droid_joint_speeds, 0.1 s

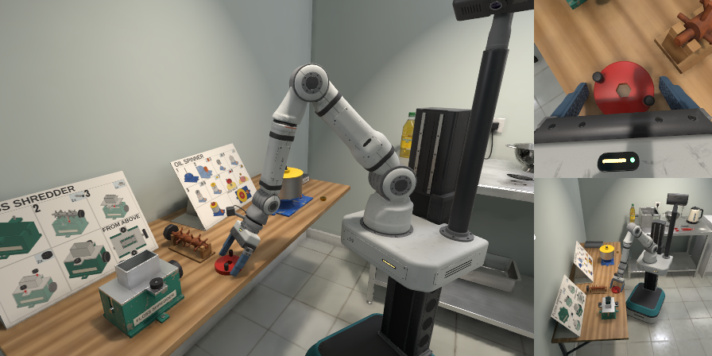R joints 24 38 129 147 25 13, 560 -163 19, 60 -2 -80, -3 -100 -1, 107. Torso joints 485. Base. Camera 797 574 542, -43 -85 -31, -89 46 -2

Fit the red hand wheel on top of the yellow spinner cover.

[0.00, 0.00, 0.00, 0.00, 0.00, 0.00, 0.25, 0.000, 0.000, 0.000, 0.00]
